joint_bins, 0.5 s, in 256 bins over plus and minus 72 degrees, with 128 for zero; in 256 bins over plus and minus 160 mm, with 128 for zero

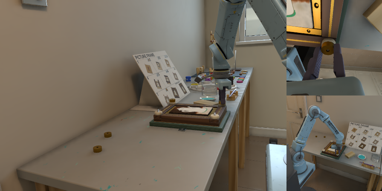R joints 26 26 -26 122 8 42 85, 346 -299 67, 1 0 -100, 34 -94 0, 25. Torso joints 397. Base. Camera 203 691 304, 44 -87 -20, -90 -43 -7

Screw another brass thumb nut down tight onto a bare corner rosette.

109 133 101 131 147 133 204 1 128 128 128 128
